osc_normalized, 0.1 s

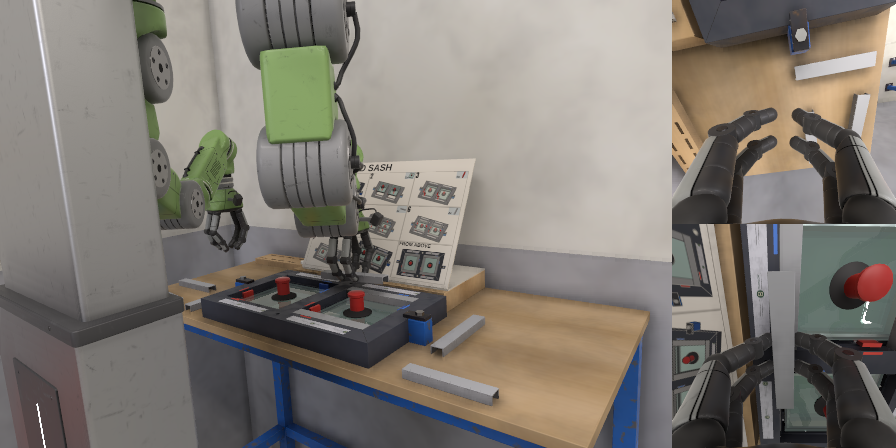R 461 52 76, 0 -5 -100, -100 -4 0, 19, tips 18 -18 146, 18 17 146, -18 17 146, -18 -18 146. L 412 429 121, 0 0 -100, -98 20 0, 15, tips 18 16 147, 18 -15 147, -18 -16 147, -18 15 146. Base. Camera -318 -579 351, 75 64 -16, 64 -76 -7

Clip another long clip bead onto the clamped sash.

[-0.011, 0.161, -0.001, -0.003, -0.006, -0.011, 0.94, 0.000, 0.000, 0.000, 0.000, 0.000, 0.000, 0.000, 0.000, 0.000, 0.000, 0.000, 0.000, 0.000, 0.000, 0.000, 0.000, 0.000, 0.000, 0.76, 0.000, 0.000, 0.000, 0.000, 0.000, 0.000, 0.000, 0.000, 0.000, 0.000, 0.000, 0.000, 0.000, 0.000, 0.000]
